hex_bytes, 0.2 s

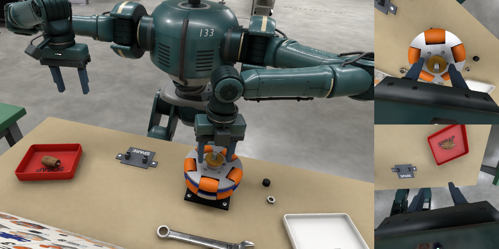R -298 349 602, 0 100 0, -100 0 8, 58. L 90 445 448, 0 100 0, 100 0 8, 62. Base. Camera 1369, 3 61 79, 100 -5 0

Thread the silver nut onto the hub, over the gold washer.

8008008008008008007988017FF79B800800800B67800800800
